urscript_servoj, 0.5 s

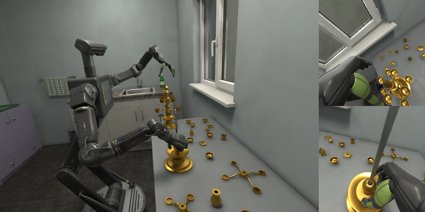R joints 15 43 -9 102 53 -65 32, 511 -284 110, 3 44 -90, 99 -13 -3, 46, tips 15 5 124, 15 88 125, 6 44 73, -10 40 62, -21 39 57. L joints 103 47 -66 90 78 -99 41, 528 255 449, -9 -3 -100, -100 -3 10, 96, tips 15 12 123, 21 -106 124, 4 -106 125, -13 -107 122, -28 -104 102. Torso joints 453. Base. Camera 403 -1028 572, 3 96 -28, 99 -6 -8
servoj([0.2630, 0.7445, -0.1573, 1.7806, 0.9172, -1.1351, 0.5518]) # right
rq_move(133) # right
set_thumb([0.015, 0.005, 0.124]) # right
set_index([0.015, 0.088, 0.125]) # right
set_middle([0.006, 0.044, 0.073]) # right
set_ring([-0.010, 0.040, 0.062]) # right
set_little([-0.021, 0.039, 0.057]) # right
servoj([1.8017, 0.8253, -1.1561, 1.5681, 1.3577, -1.7352, 0.7178]) # left
rq_move(0) # left
set_thumb([0.015, 0.012, 0.123]) # left
set_index([0.021, -0.106, 0.124]) # left
set_middle([0.004, -0.106, 0.125]) # left
set_ring([-0.013, -0.107, 0.122]) # left
set_little([-0.028, -0.104, 0.102]) # left
set_torso([0.453])
set_base([0.000, 0.000, 0.0000])

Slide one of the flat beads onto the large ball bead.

servoj([0.2837, 0.8036, -0.1069, 1.7917, 0.9802, -1.1861, 0.5595]) # right
rq_move(132) # right
set_thumb([0.016, 0.005, 0.124]) # right
set_index([0.016, 0.088, 0.125]) # right
set_ring([-0.010, 0.040, 0.065]) # right
set_little([-0.021, 0.039, 0.060]) # right
set_base([0.000, 0.000, -0.0004])
